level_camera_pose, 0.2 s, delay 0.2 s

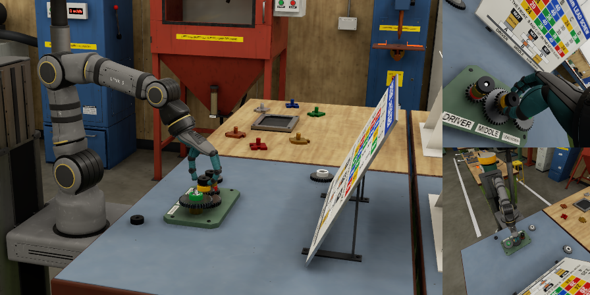R -35 484 1353, -3 100 1, 87 3 -49, 32, tips 12 17 104, 21 62 105, 5 62 105. Base. Camera 558, 0 29 96, 100 -1 0
R491621588497600501587503451032t500500500i500500500m500500500 B500500500

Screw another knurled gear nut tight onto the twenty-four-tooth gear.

R492621588500600500584500554032
